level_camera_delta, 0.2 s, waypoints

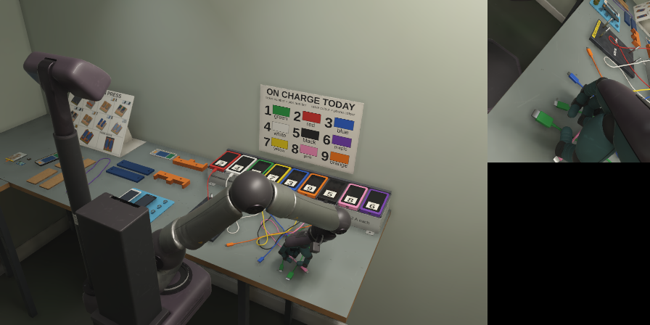R 163 948 1013, 0 100 0, -88 0 48, 6, tips 18 32 106, 18 62 108, 6 44 74, -10 40 66, -21 39 60. Base. Camera 1802, 0 49 87, 100 0 0

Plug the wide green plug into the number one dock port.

R498518499500501500499t500500500i500500500m500500500r500500500l501500500
